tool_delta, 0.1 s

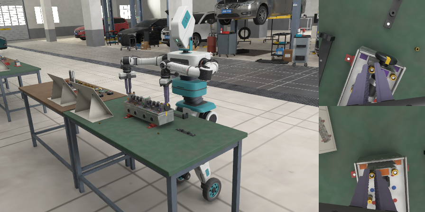R -276 577 2208, -1 100 1, 91 0 41, 12. L 27 578 1926, 1 100 0, -34 0 -94, 12. Base. Camera 763, -1 30 95, 100 5 0

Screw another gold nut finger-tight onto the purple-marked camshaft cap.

R500500500500500500515 L500500500500500501515 B500500500
